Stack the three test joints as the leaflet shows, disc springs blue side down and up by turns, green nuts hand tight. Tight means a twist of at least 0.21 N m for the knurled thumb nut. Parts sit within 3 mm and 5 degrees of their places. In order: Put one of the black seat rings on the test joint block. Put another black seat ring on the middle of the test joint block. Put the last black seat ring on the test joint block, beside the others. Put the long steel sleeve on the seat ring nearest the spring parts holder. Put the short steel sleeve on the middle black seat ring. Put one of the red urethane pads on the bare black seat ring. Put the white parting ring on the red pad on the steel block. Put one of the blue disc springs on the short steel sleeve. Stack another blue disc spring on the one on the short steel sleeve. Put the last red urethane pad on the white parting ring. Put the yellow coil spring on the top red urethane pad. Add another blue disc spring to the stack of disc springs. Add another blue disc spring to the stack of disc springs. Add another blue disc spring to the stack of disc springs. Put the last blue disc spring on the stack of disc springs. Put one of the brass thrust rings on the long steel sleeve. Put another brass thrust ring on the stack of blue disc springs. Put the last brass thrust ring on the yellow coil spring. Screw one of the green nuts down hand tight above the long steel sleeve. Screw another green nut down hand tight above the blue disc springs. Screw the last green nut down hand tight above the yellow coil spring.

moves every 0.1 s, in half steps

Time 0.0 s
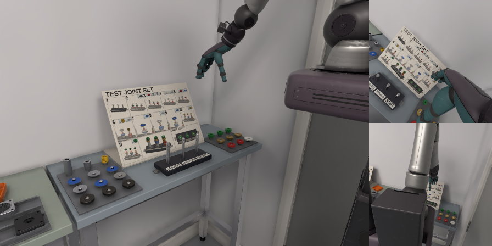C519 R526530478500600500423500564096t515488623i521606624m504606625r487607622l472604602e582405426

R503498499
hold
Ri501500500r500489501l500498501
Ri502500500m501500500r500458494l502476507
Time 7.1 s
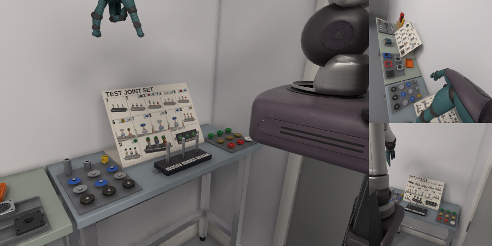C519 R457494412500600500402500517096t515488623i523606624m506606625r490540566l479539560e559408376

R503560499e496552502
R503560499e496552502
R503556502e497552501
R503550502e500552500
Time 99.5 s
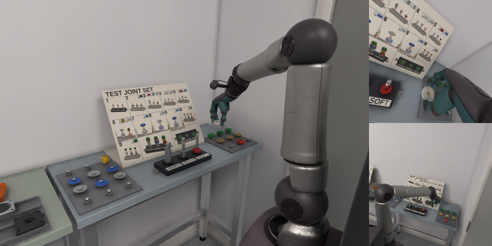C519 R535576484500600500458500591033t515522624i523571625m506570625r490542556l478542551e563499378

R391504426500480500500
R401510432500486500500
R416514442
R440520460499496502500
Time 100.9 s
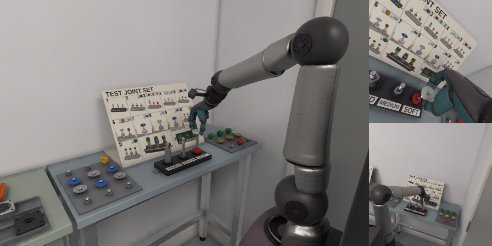C519 R515581471500600500451500587033t515522624i523571625m506570625r490542556l478542551e566499374

R503510499
R501510498
R503512499
R500512500
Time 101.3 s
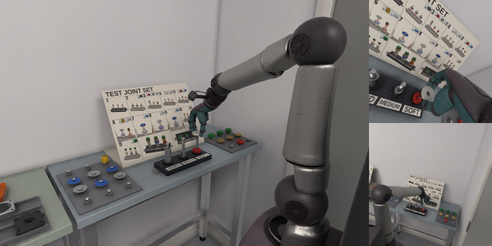C519 R515583471500600500450500587033t515522624i523571625m506570625r490542556l478542551e565499374

R502510501
hold
hold
hold
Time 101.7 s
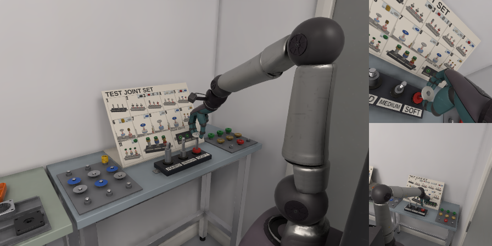C519 R515585472500600500451500587033t515522624i523571625m506570625r490542556l478542551e564499375

R501514498
R501532498
R501554498
R502566501
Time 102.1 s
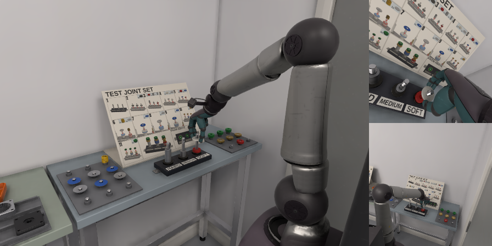C519 R515591471500600500450500587033t515523624i523571625m506570625r490542556l478542551e563499376

R503566499
R503552499
R501532498
hold
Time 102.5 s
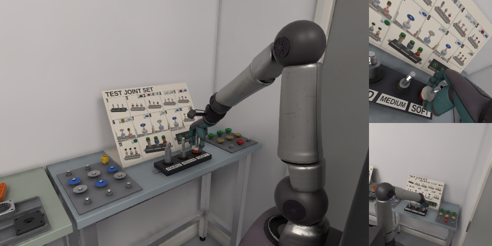C519 R515599471500600500451500587033t515522624i523571625m506570625r490542556l478542551e559500380

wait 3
Rt501504500i500498500m500499500
Rt500501500i500499500m500499500
R502498501t500498500i500502500m500502500
Rt500496500i500504500m500504500
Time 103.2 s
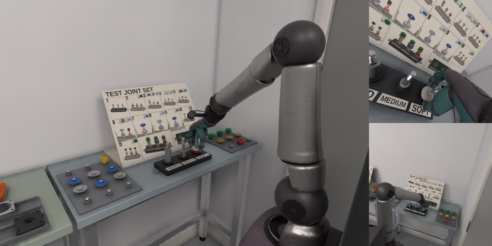C519 R515599471500600500451500587036t515521624i524572625m506571625r490542556l478542551e559500380

Rt500493500i500507500m500508500r500499502l500499501
Rr500497503l501497503
Rt500497500r500499506l500499504
Rr500500504l501499503
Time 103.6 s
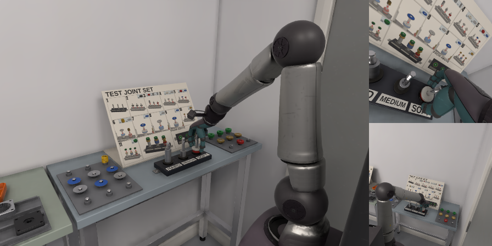C519 R515599472500600500451500587049t515515625i524578625m506578625r490540560l478539554e559500380

Rr500499503l500501504
R501498498r500500502l501499504
R501492498r500500502l501499504
R501478498r500500502
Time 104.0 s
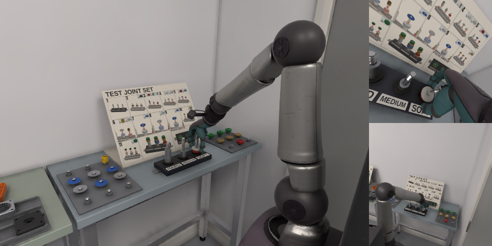C519 R515599471500600500451500587049t515515624i524579625m506579625r490540564l479539559e559500380

R503458499r500500502l500500501
R503436499r500500502
R503422499
R503414499
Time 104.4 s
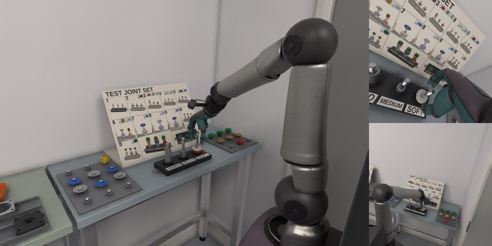C519 R515588471499600500451500587049t515515624i524579625m506579625r490540566l479539559e563499376

R503422499
R503440499
R502462501
R500480500
